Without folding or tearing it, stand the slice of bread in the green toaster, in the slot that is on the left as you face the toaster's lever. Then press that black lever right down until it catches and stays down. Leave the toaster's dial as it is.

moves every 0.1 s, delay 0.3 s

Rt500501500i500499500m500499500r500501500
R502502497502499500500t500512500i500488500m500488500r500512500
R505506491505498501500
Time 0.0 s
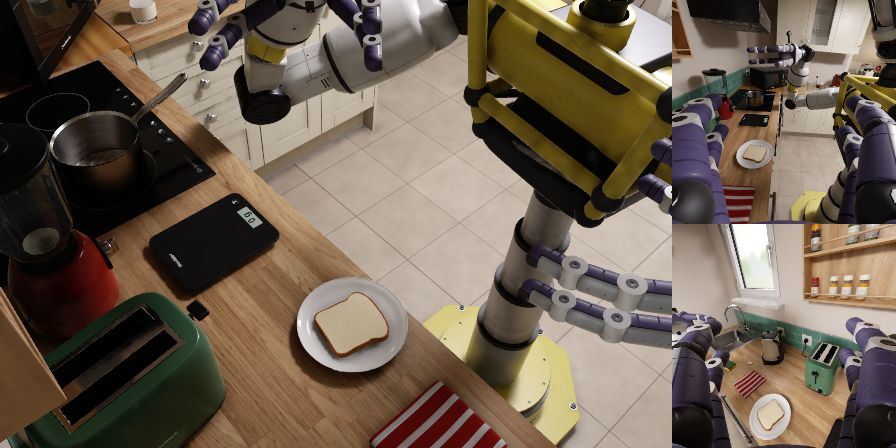C548 R483612437488507401401508512202t529383735i529616735m471616735r471384735e456714548 L577629369435507576575494566202t529617735i529383734m471383734r471617734e657738308

R509512485509496502500t500510499i500489499m500489499r500511499
R512517481512495503500t500506499i500490499m500490499r500510499
R512523479515494503500t500505500i500489500m500489500r500511500
R512527478516493503500t500506500i500488500m500488500r500512500
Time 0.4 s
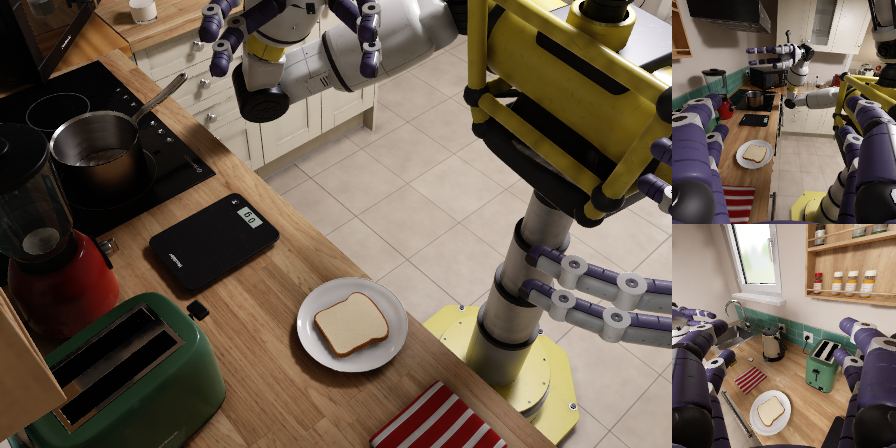C548 R486616432492516402401505509179t529397734i529602735m471602735r471398735e455711547 L577629369435507576575494565202t529617735i529383734m471383734r471617734e657738308

R512530478517493503500t500508500i500488500m500488500r500512500
R512531480517493504500t500508500i500488500m500488500r500512500
R511531481517493504500t500508500i500488500m500488500r500512500
R510533482517493503500t500508500i500488500m500488500r500512500
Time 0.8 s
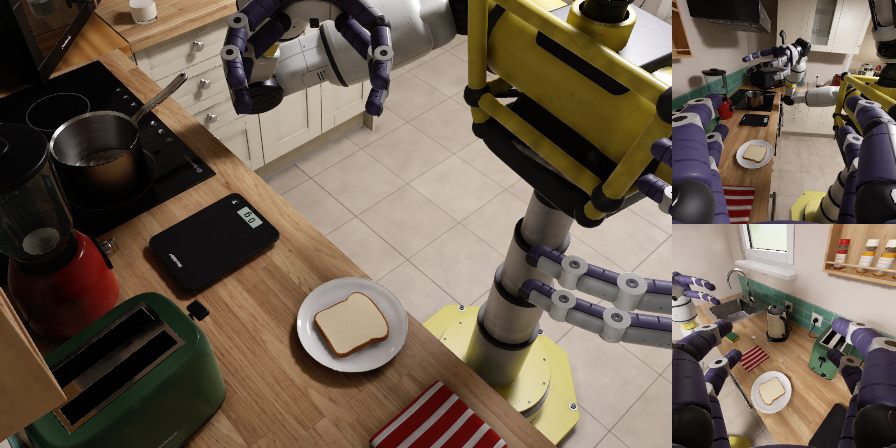C548 R491627424499536407400500501158t529405734i529589734m471589734r471412734e452701542 L577629369435507576575494565202t529617735i529383734m471383734r471617734e657738308

R510534482517493503500t500509500i500489500m500489500r500511500e497477488
R509534483517493504500t500510500i500495500m500495500r500505500e494471495
R508533485517493504500t500510500i500496500m500496500r500504500e495472493
R508534486517493503500t500510500e496470493
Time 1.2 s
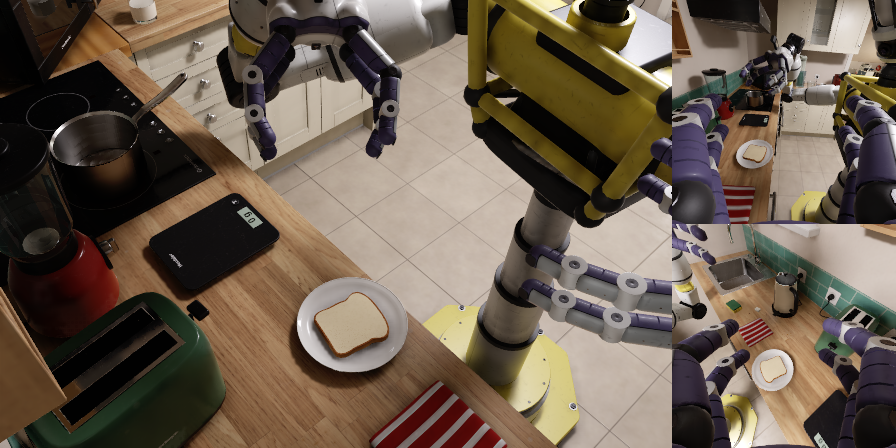C548 R496645415507561421401495487130t529417734i529572734m471572734r471428734e451692536 L577629369435507576575494565202t529617735i529383734m471383734r471617734e657738308

R508536485517493503500t500499500i500496500m500496500r500504500e497469492
R508536486516493503500t500499500i500495500m500495500r500505500e498466493
R507537486516493503500t500501500i500498500m500498500r500502500e500468489
R506535487516494504500t500506500i500497500m500497500r500503500e501467487
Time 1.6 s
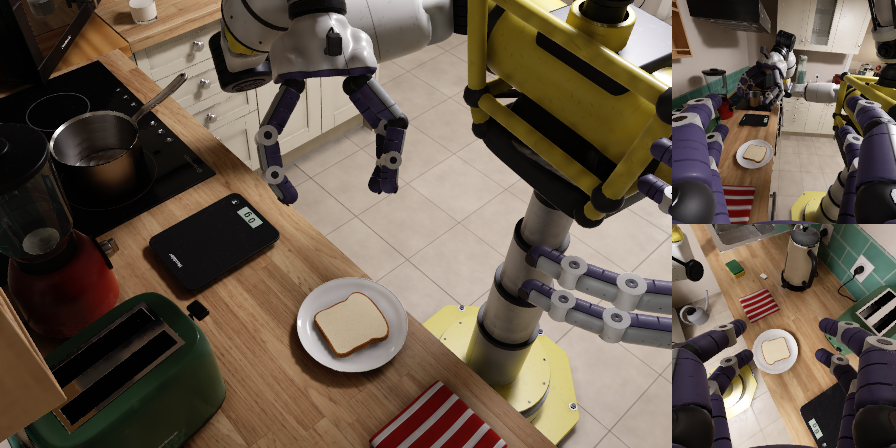C548 R499659410510577437403495477118t529426734i529570734m471570734r471430734e449679533 L577629369435507576575494565202t529617735i529383734m471383734r471617734e657738308

R507538487516493504500i500503500m500503500r500497500e504470481
R507537487516493504500e505470480
R505538489515494504500e508474477
R505538490516494504500i500501500e509471477
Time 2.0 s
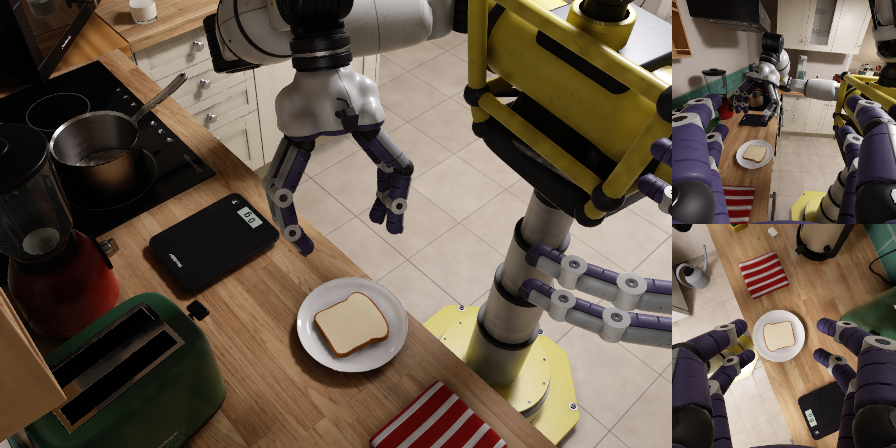C548 R502676405512591460406497465113t529429734i529567734m471567734r471433734e450665526 L577629369435507576575494565202t529617735i529383734m471383734r471617734e657738308

R505540490516493504500e511468476
R504538490515493504500e514470472
R504536493513495504500e514485472
R503535495510496503500e512487478
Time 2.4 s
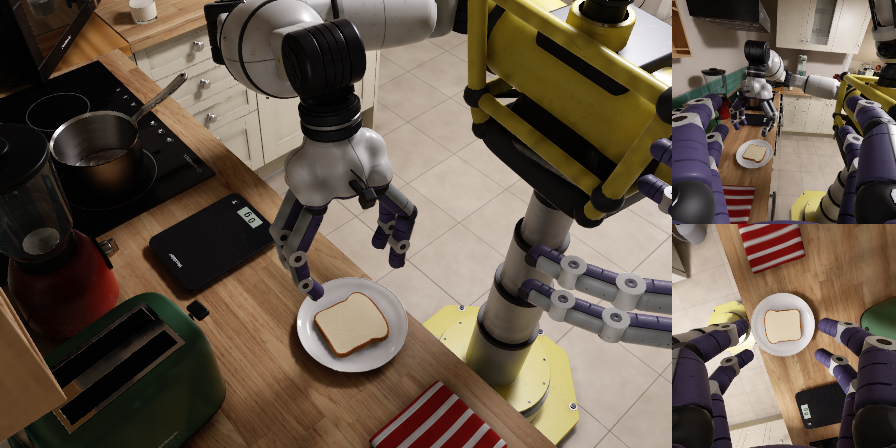C548 R505696401510599489411504454115t529430734i529570734m471570734r471430734e454652515 L577629369435507576575494565202t529617735i529383734m471383734r471617734e657738308

R502531496506497502500e507488489
R501525498
R501519499
R500513500
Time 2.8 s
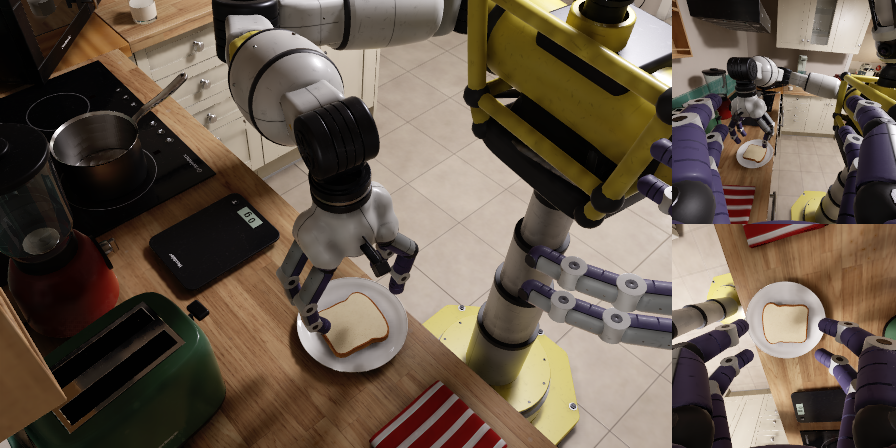C548 R506709400507600505414508450115t529430734i529570734m471570734r471430734e459646505 L577629369435507576575494565202t529617735i529383734m471383734r471617734e657738308

R500507500
hold
hold
hold
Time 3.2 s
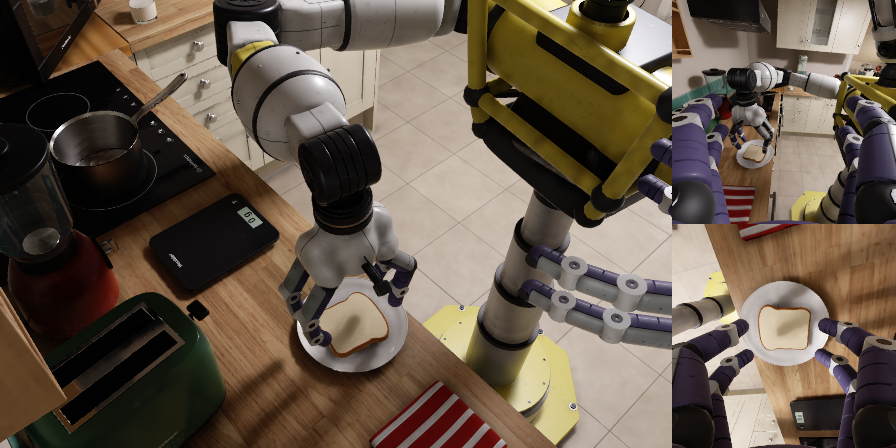C548 R506716400506600504414507450115t529430734i529570734m471570734r471430734e459649505 L577629369435507576575494565202t529617735i529383734m471383734r471617734e657738308

hold
R500506501
R500512501
R499516501
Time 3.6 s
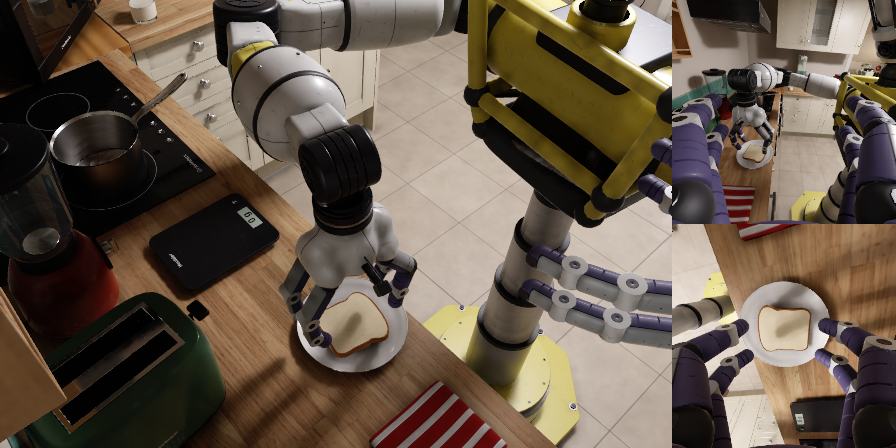C548 R506716400506600503414507450115t529430734i529570734m471570734r471430734e458649505 L577629369435507576575494565202t529617735i529383734m471383734r471617734e657738308

R499515500
R500513500
R501511500
R501507500
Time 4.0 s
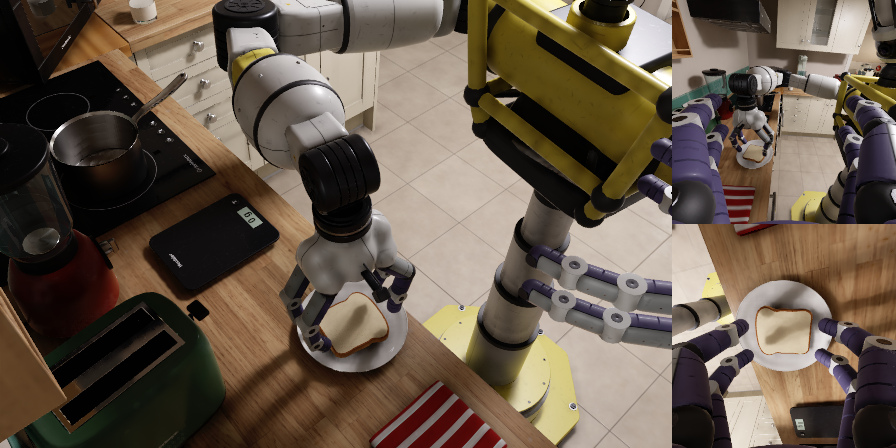C548 R506722400506600503414507450115t529430734i529570734m471570734r471430734e458653506 L577629369435507576575494565202t529617735i529383734m471383734r471617734e657738308

R501504501
R503502502
R505502504501500499500
R507502506502500498500
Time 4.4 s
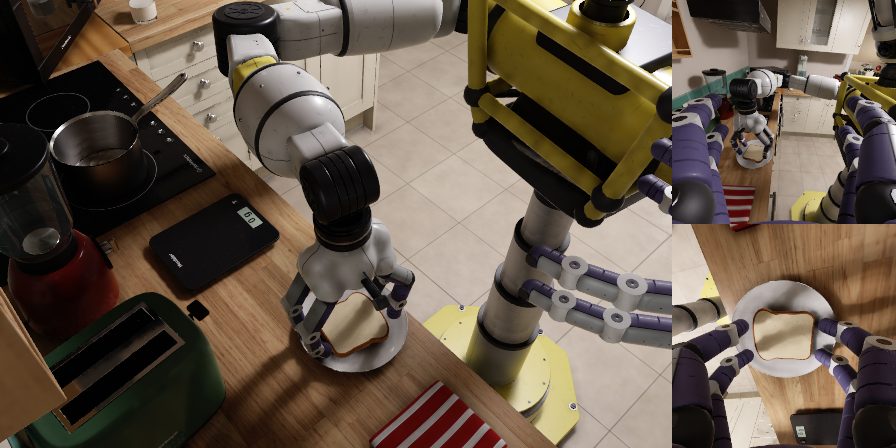C548 R506725400506600503414507450115t529430734i529570734m471570734r471430734e458655506 L577629369435507576575494565202t529617735i529383734m471383734r471617734e657738308

R508501507
R509501508501500498500
R510501510501500498500
R510501511
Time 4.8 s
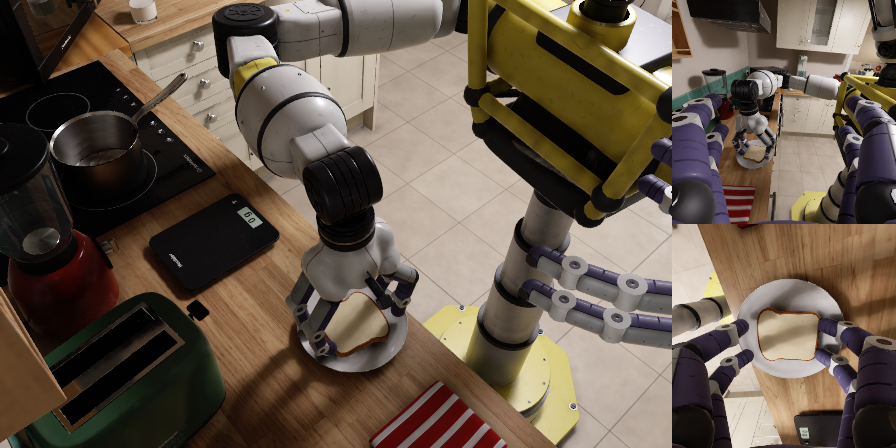C548 R509726402508600505414509450115t529430734i529570734m471570734r471430734e457656506 L577629369435507576575494565202t529617735i529383734m471383734r471617734e657738308

R511501511e498499504
R511501511500500500500m500499500e498496505
R512502511500500501500
R511503511499500501500
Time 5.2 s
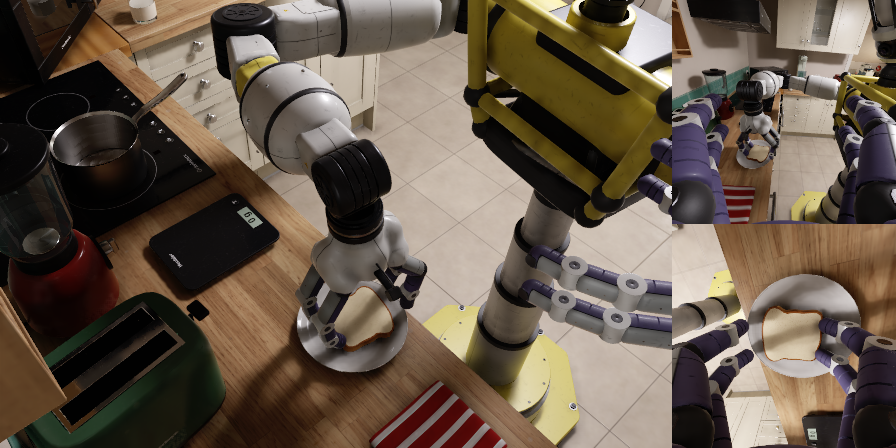C548 R513726407509599505414510450115t529430734i529571734m471571734r471430734e456656509 L577629369435507576575494565202t529617735i529383734m471383734r471617734e657738308

R510501510499500502500
R509502509499500502500
R507502506
R504502504500500501500m500499501
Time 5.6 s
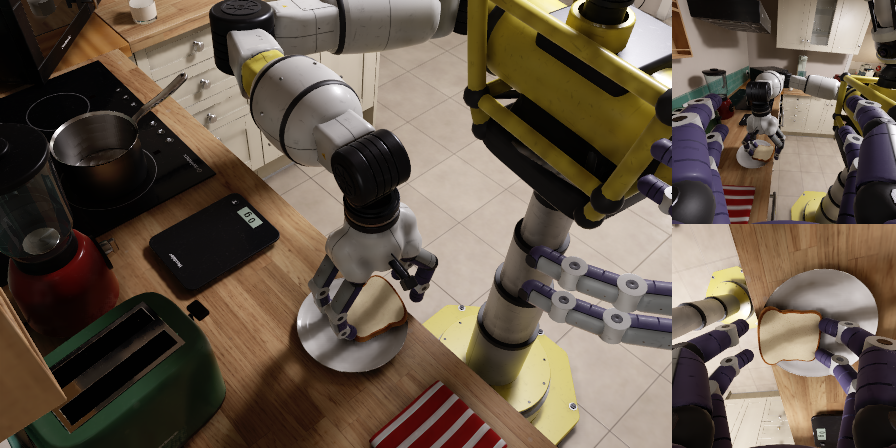C548 R518727412505600503414506450115t529430734i529571734m471570734r471430734e455655511 L577629369435507576575494565202t529617735i529383734m471383734r471617734e657738308

R503501503500500501500i500499501
R504499503497500506500
R503498502494500511500m500499500
R503497502493500511500i500499500
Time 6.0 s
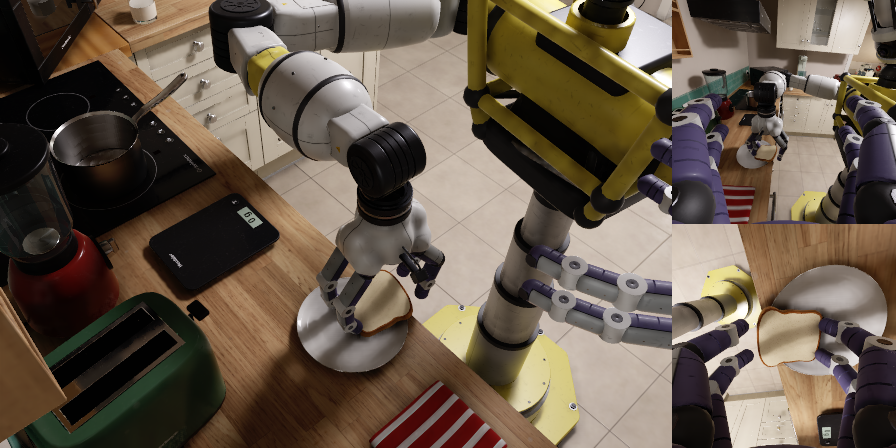C548 R520727413503600501413503450115t529430734i529571735m471570735r471430734e455654511 L577629369435507576575494565202t529617735i529383734m471383734r471617734e656738308

R503496502494499509500t500504500i500497499m500497499r500503500
R502497503496498507500t500503500i500496499m500496499r500505500
R503497504497497505500t500504500i500496500m500496500
R504498505498497504500t500501500i500499500m500499500r500501500
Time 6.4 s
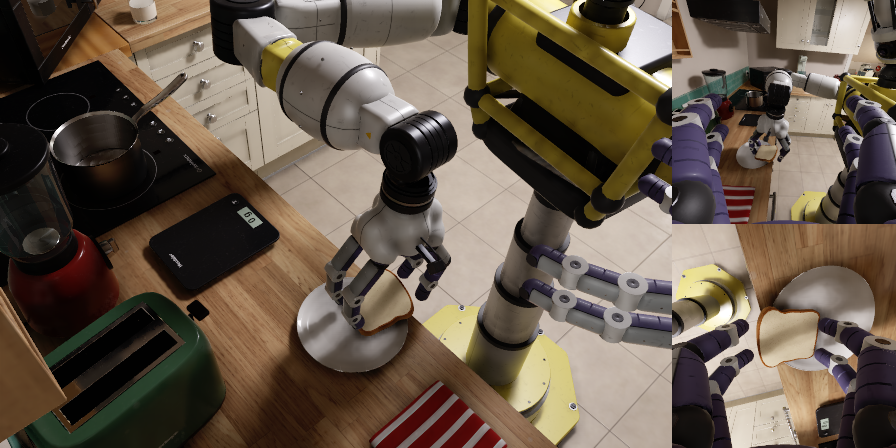C548 R521726414486599491415483450111t529432734i529568735m471568735r471431734e456648511 L577629369435507576575494565202t529617735i529383734m471383734r471617734e656738308

R504499505498497504500t500504500i500495500m500495500r500504500
R504500505498496504500t500505500r500505500
R503500505497496504500t500510500i500495500m500495500r500505500
R503501505497495504500t500505500i500495500m500495500r500505500
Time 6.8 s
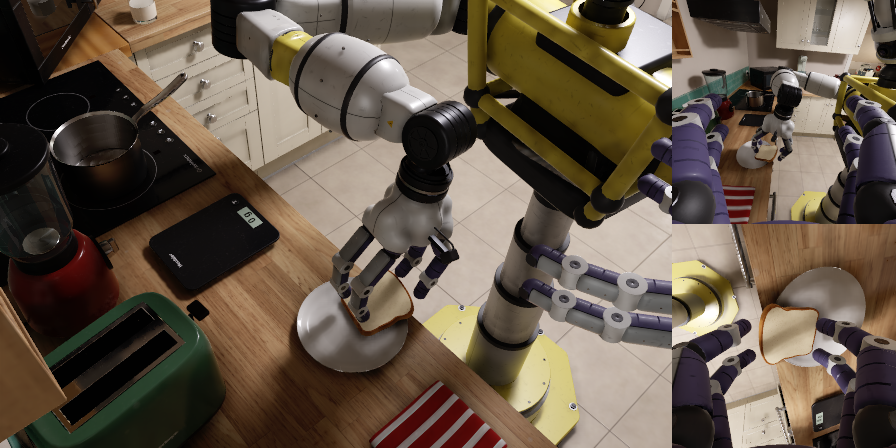C548 R522725415480597487418476448105t529434734i529565735m471565734r471435734e457645511 L577629369435507576575494565202t529617735i529383734m471383734r471617734e656738308

R504501505497495504500t500505500i500490500m500490500r500510500
R504501504497495504500t500505500i500495500m500495500r500505500
R504501505497495505500i500495500m500495500r500509500
R503501505497495505500t500505500i500495500m500495500r500505500
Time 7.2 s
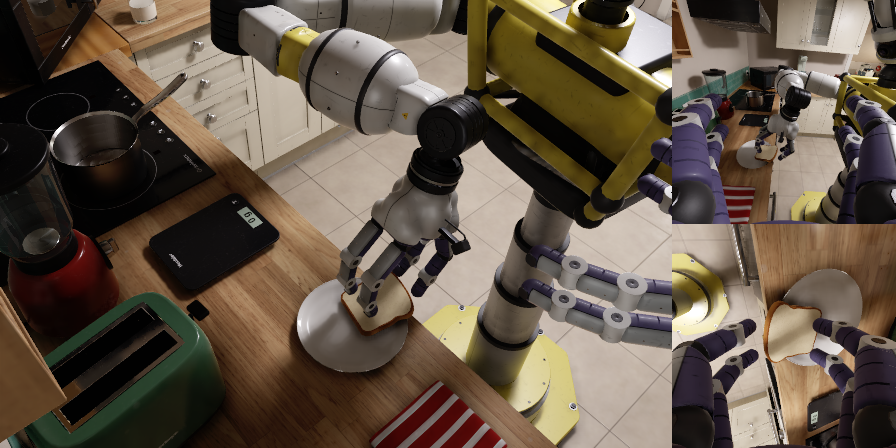C548 R523725417474594479425467443087t529443735i529556735m471555734r471444734e456644512 L577629369435507576575494565202t529617735i529383734m471383734r471617734e656738308

R504501504496496504500t500505500i500490500m500490500r500505500
R504502504496496504500t500505500i500495500m500495500r500505500e501495500
R504502505496496505500t500510500i500495500m500495500r500505500
R504502505496497505500t500505500i500495500m500495500r500505500
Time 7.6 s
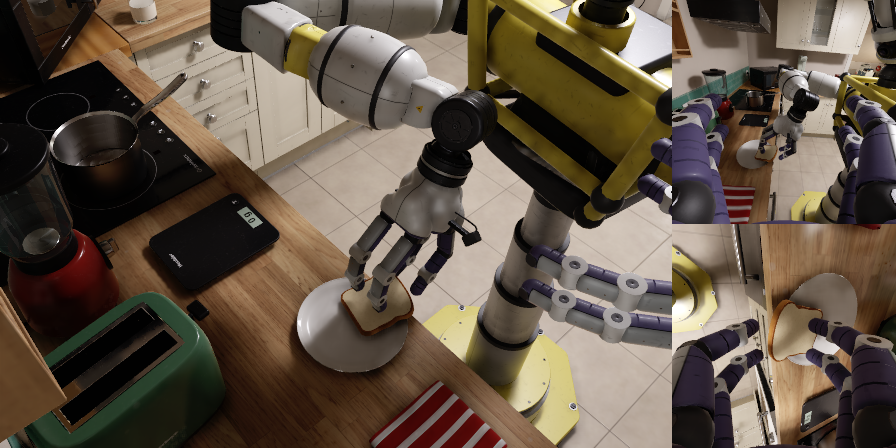C548 R525726419469591472432458440073t529450735i529548735m471548735r471450735e456643512 L577629369435507576575494565202t529617735i529383734m471383734r471617734e656738308

R505502504496497504500t500505500i500490500r500510500
R504502504496498504500t500505500i500495500m500495500r500505500
R504502504497498504500i500495500m500495500r500505500
Rt500504500m500495500r500503500
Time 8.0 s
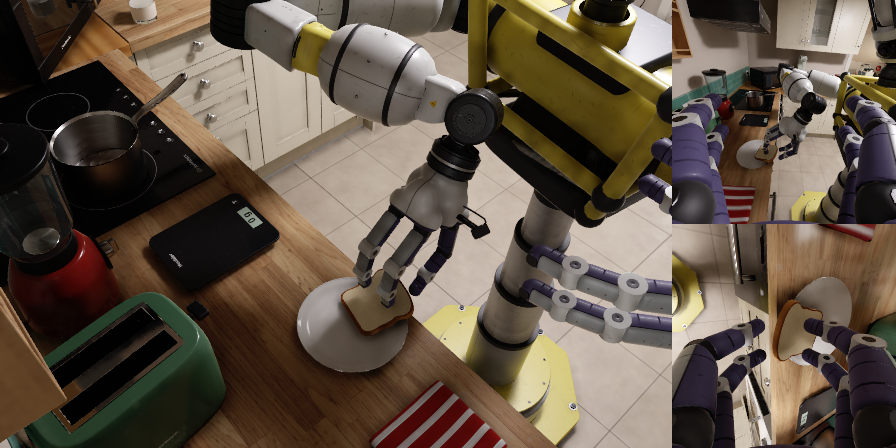C548 R526726420464586465438450440060t529457735i529542735m471543734r471457735e457641511 L577629369435507576575494565202t529617735i529383734m471383734r471617734e657738308

R501500501499499501500i500496499m500497499r500504499
R500500500500500500500t500503499i500495499m500497499r500505499
Rt500501500i500499500m500499500r500501500
R500501499501500499500t500503500i500498501m500497501r500503501
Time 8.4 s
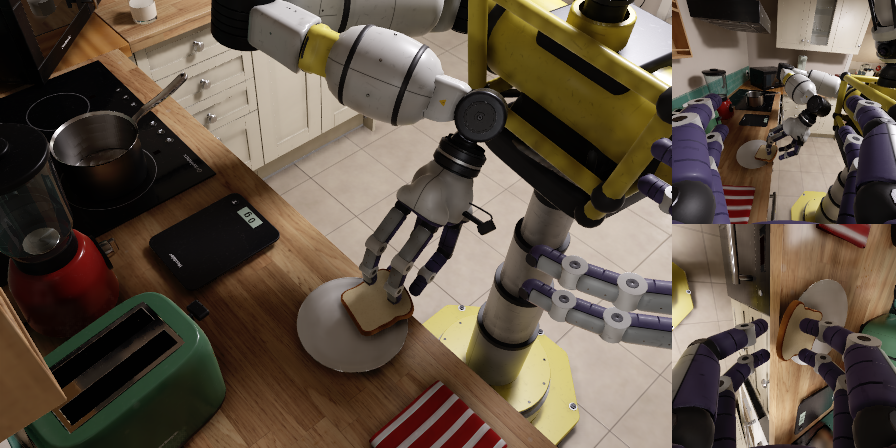C548 R527727421461584461441445441049t529463734i529538734m471538734r471462734e457641510 L577629369435507576575494565202t529617735i529383734m471383734r471617734e657738308

R501502498504500496500t500499500i500500501m500501500r500500501
R501503498506500494500t500503499i500495499m500496499r500505499
R500503497t500504500i500496500m500496500r500504500
Rt500502500i500497499m500497500r500503499
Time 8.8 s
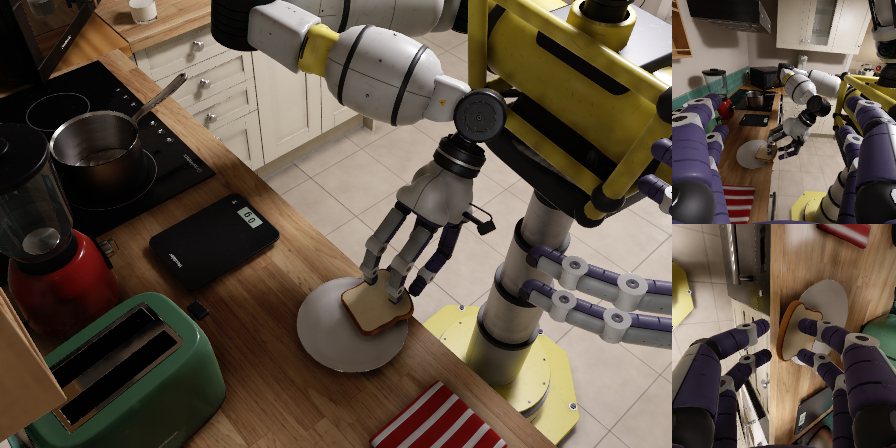C548 R527727421463585463440448440045t529465734i529535735m471536734r471465735e457641511 L577629369435507576575494565202t529617735i529383734m471383734r471617734e657738308

R499502499497500503500t500502501i500497501m500498501r500503501
R498502499494500506500t500509500i500496500m500491500r500504500
R498502498493500506500t500510500i500496500m500490500
R498500498494500505500t500508500i500490500m500488500r500510500e505494494
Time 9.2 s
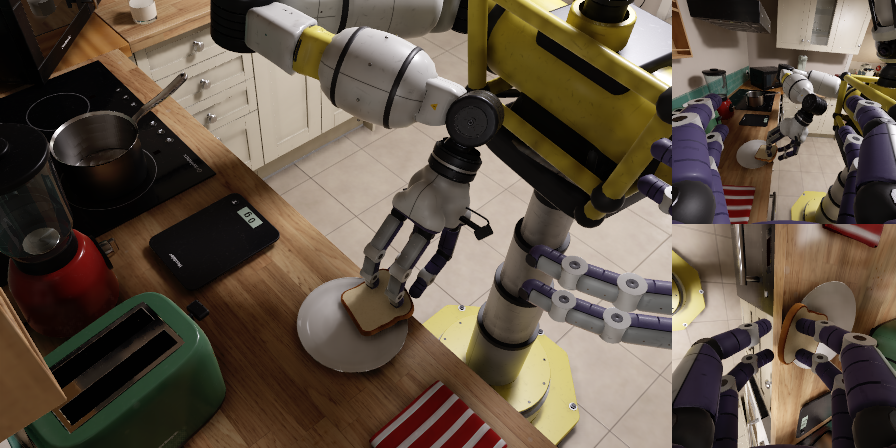C548 R527728420465587465439450439038t529468734i529532734m471533734r471469734e457642511 L577629369435507576575494565202t529617735i529383734m471383734r471617734e657738308

R498499498497500504500t500504500i500495500m500495500r500505500
R499498498498500503500t500504500i500495500m500495500r500505500
R500498500496500504500t500504500i500494500m500495500r500505500
R500498501493500506500t500504500m500495500
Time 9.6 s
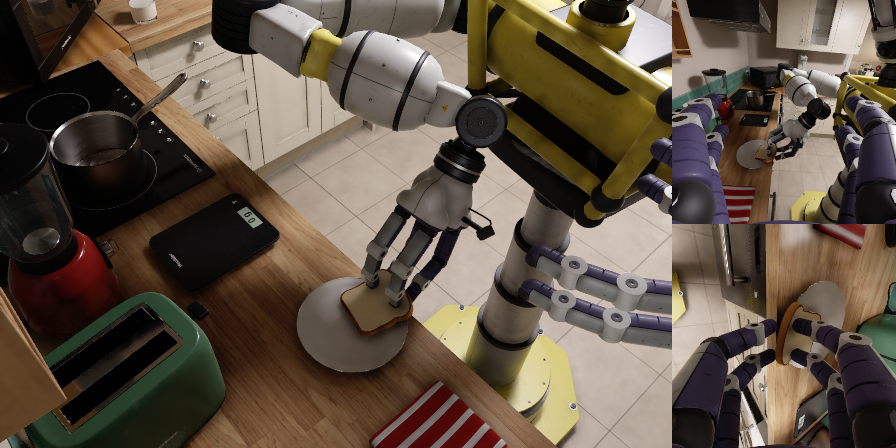C548 R526728419457580458443440443020t529479734i529524735m471522735r471477735e459640508 L577629369435507576575494565202t529617735i529383734m471383734r471617734e657738308

R502497502492500508500i500494500m500496500r500505500
R503497502492500508500i500496499m500496499r500503499
R503497502492500508500t500505498i500492497m500492497r500507497e516483479
R502498502493500508500t500506498i500492496m500491496r500508497e521472477
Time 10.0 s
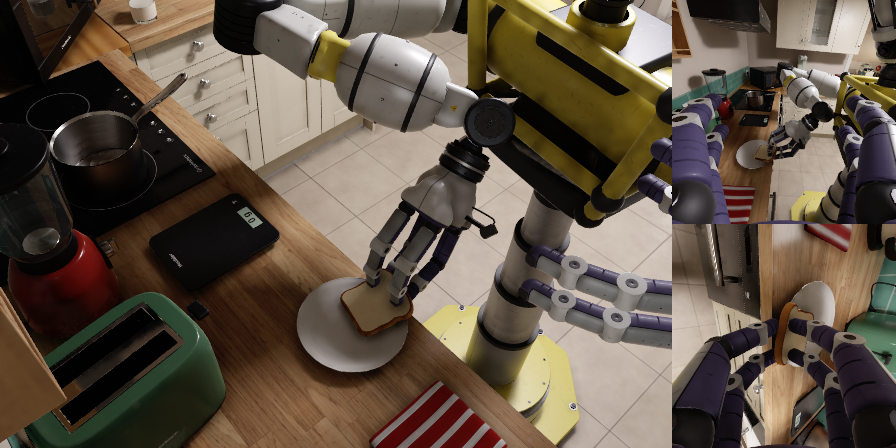C548 R526727419452573451448431449010t529483734i529519735m471518735r471481735e461640505 L577629369435507576575494565202t529617735i529383734m471383734r471617734e657738308

R501498501496500505500
Ri500495498m500494498
R499500500501501500500
Rt500501500i500498500m500498500r500504499e502496498
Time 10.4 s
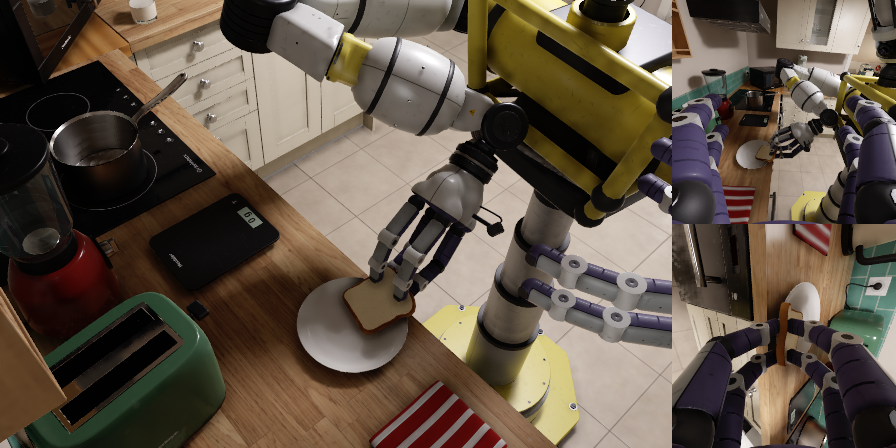C548 R526725419445561443457421457003t529486733i529514733m471513733r471484733e466633497 L578629369435507576575494565202t529617735i529383734m471383734r471617734e657738308

Rr500503499
R500500500i500499500m500499500
R500499500i500498499m500498499
R500493500
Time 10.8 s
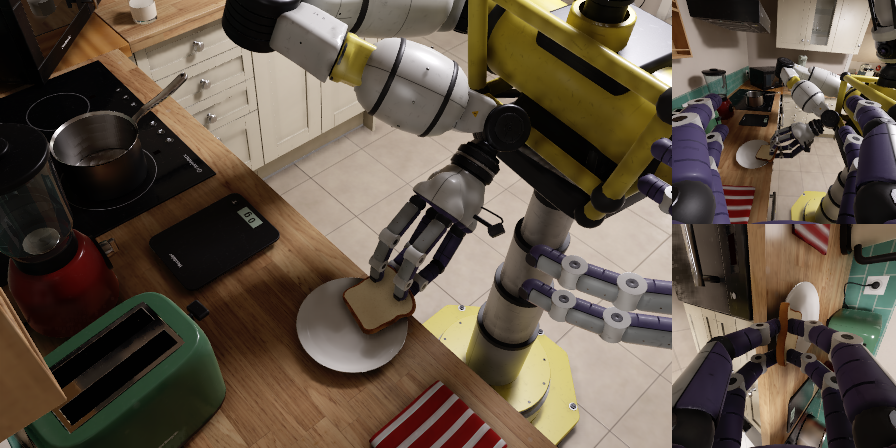C548 R526725419444561444456421457004t529486734i529515734m471513734r471485734e467632496 L577629369435507576575494565202t529617735i529383734m471383734r471617734e657738308

R500486500500501499500t500501500i500499499m500498499r500502500e499488506
R499477500499504497500i500499500m500499500r500501500e505468508
R499469498498507495500t500500501e506462511
R497461497497509493500i500499500r500501500e499473518
